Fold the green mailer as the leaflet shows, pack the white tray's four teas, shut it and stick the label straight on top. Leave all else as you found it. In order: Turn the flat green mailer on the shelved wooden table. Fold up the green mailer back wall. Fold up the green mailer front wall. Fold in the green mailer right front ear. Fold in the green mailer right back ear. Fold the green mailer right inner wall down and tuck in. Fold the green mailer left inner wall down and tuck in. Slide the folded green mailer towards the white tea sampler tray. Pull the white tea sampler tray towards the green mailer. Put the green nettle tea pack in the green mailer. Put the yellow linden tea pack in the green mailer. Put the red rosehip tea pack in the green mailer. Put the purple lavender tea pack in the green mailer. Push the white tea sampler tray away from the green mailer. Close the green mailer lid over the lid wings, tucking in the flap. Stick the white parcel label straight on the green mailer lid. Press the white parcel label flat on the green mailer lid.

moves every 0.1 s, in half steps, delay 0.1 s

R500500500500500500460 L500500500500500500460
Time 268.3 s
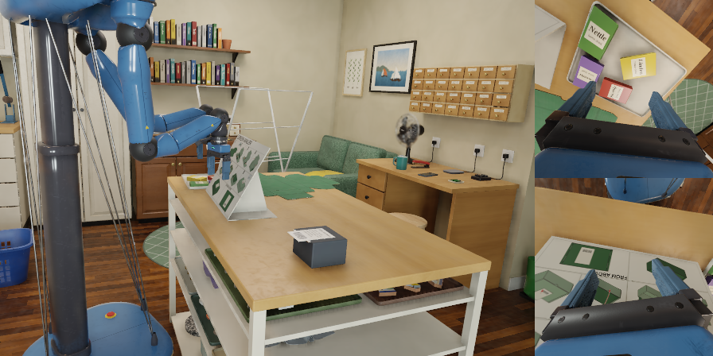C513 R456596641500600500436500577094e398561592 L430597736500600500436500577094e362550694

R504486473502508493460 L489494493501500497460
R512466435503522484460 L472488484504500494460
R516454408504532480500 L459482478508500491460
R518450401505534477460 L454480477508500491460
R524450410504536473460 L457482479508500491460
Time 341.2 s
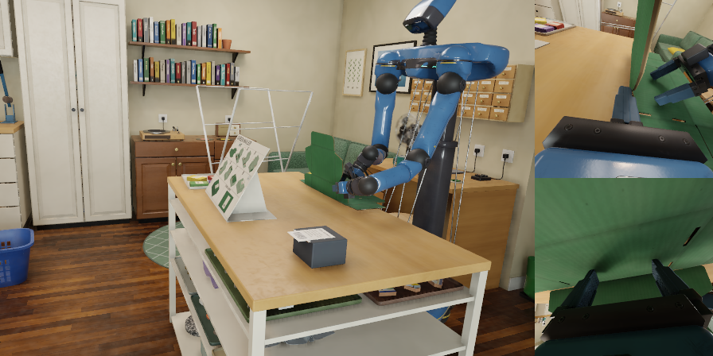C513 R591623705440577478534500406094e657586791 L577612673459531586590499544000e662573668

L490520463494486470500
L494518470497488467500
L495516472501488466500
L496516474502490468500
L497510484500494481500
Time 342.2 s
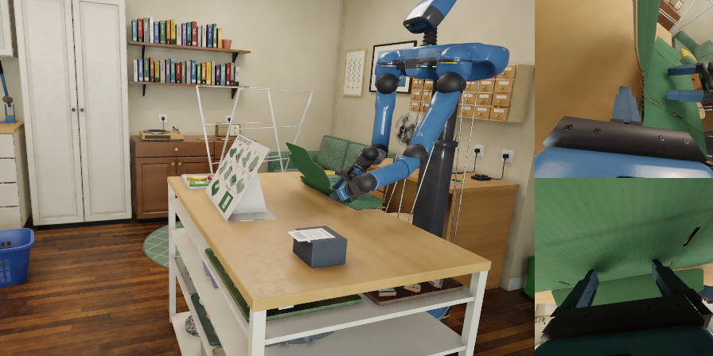C513 R591623705440577478534500406094e657586791 L576618662462548579577469556000e658569664

L511492509504506507540
L516490511506508506540
L516488511506510506539
L517488513506510506500
L517488513506508506500
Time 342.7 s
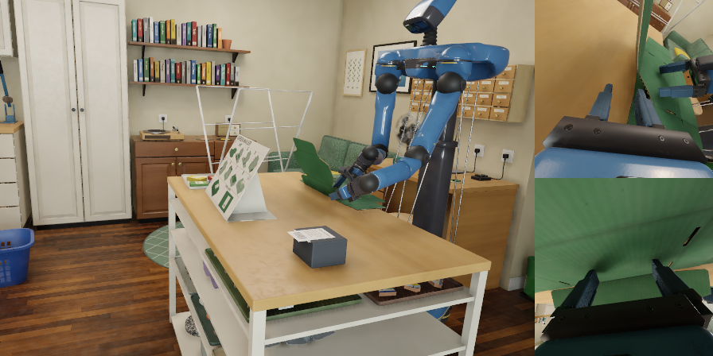C513 R591623705440577478534500406094e657586791 L580615665465542584583472549055e661571665

L516488516507508508500
L513490521507510508500
L501494535508510506500
L487498549509508503500
L479500556508506504500
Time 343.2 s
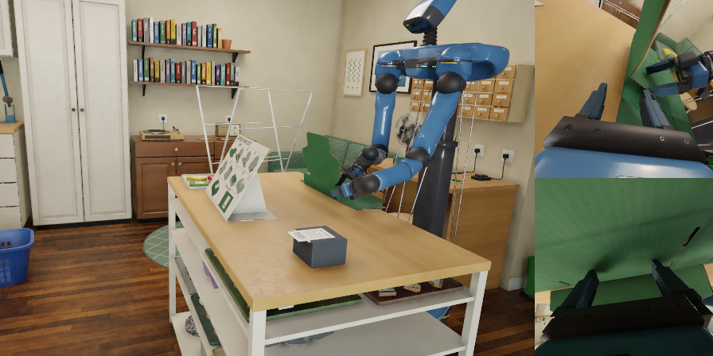C513 R591623705440577478534500406094e657586791 L583612672470534589588475540058e661573668

L477502552507506502500
L487502532504504501500
L494502508
hold
L497502499
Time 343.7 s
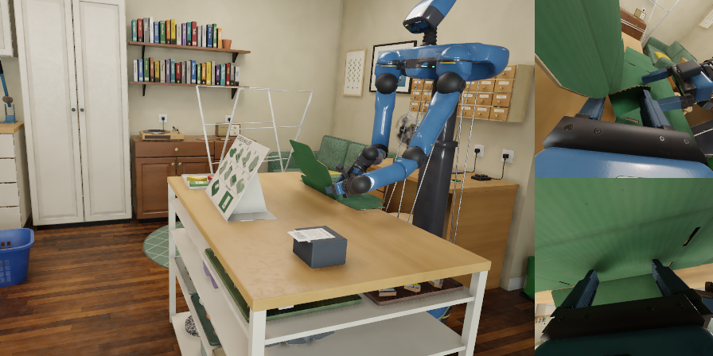C513 R591623705440577478534500406094e657586791 L579612681472530591590475536058e660573670

L497502499500500500460
L496502499500500500460
L497502499500500500460
hold
L498502501500500500464
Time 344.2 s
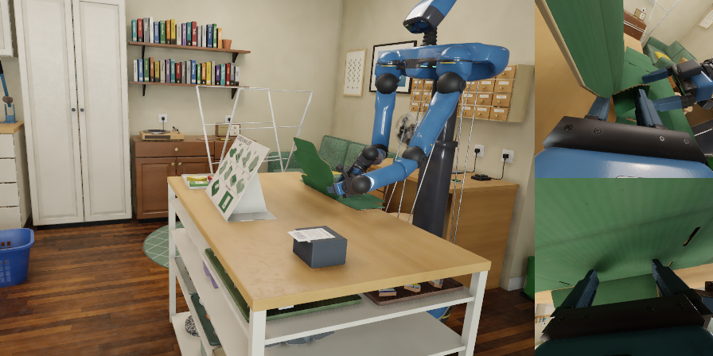C513 R591623705440577478534500406094e657586791 L579612681472530591590475535029e659572670

hold
hold
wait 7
L498500501500500500500
hold
hold
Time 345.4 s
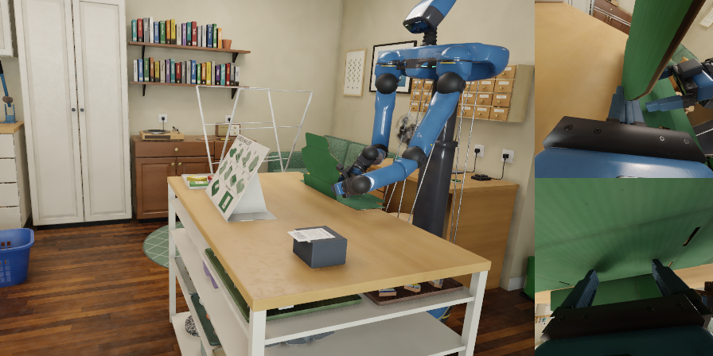C513 R591623705440577478534500406094e657586791 L579612681472530591591477536006e659572670

hold
L498500501500500500500
hold
hold
hold
L498500501499500498507
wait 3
R496516501501500497500 L500502494
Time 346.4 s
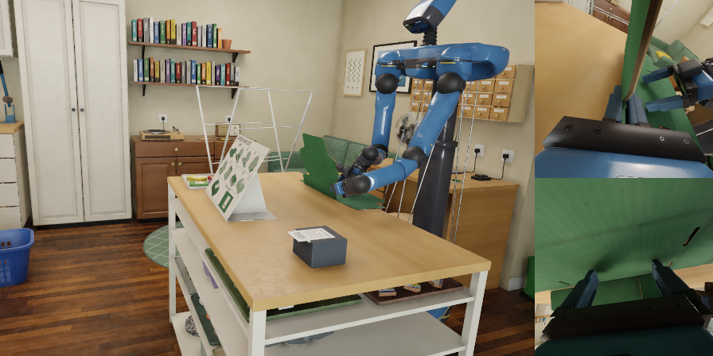C513 R591623705440577478534500406094e657586791 L579612681472531591591477536013e659572670

R494516502502500493500 L512498466501500496497
R494516502504500486500 L525496441496500495500
R494518502506500485500 L538494430492498503500
R494518502506500485500 L552498434491494510500
R494518502506500485500 L576502443485486520503
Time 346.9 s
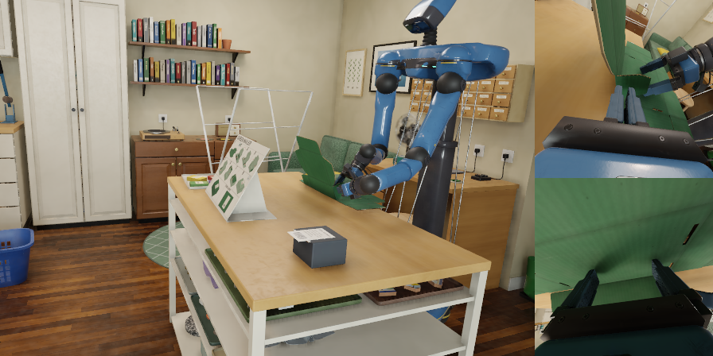C513 R591623705447582480534500406094e655586789 L586611669471534589590479538009e662572666

R494518502506498485500 L596506459482480527500
R494518502504498486500 L609508486484480522500
R496518501504498488500 L611510509490480514500
R496518501506498485500 L609512529496480508500
R494518502506498485500 L604516541501484502500
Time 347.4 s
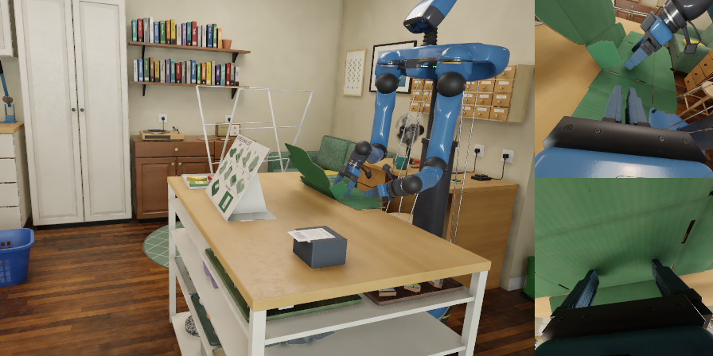C513 R590623705457589484535500406094e653585784 L615612664448538576583501556012e688584681

R494518502506498485500 L594536540503488501500
R496518501504498486500 L578560533504494501500
R496518501504498488500 L554590524504502501500
R496518501506496487500 L530604521505508503500
R494518502506496485500 L511576547508512506500
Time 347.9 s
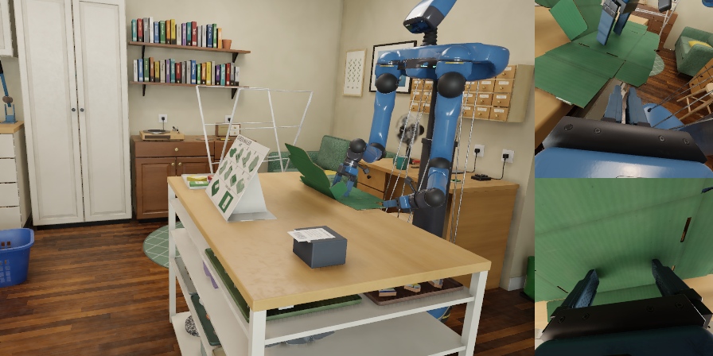C513 R590624705470595489535500406094e648584778 L637631673443534575580501560012e700586699

R496518501504498486500 L497536573511514507500
R496518501504498488500 L486502583510510505500
R496516501504498488500 L478482579508506504500
R496516501504498486500 L474476568505502503500
R496516501504496488500 L476472554
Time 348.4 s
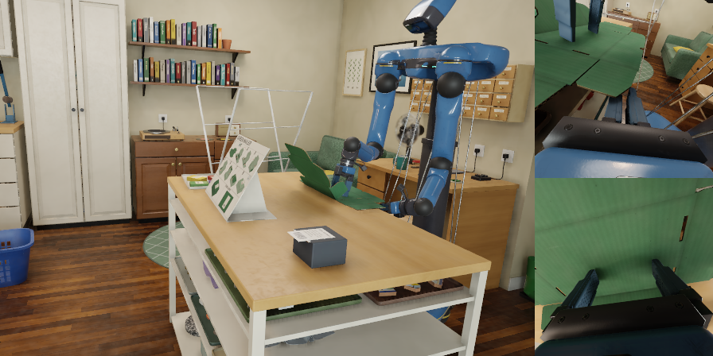C513 R590624705481598493536500407094e645582775 L634633692448526581584501554012e704585704

L489460531503502501500
R496514501499498498500 L502450512502504499500
L498446501500508500500
L491444499501512502500
L481444494503510501500
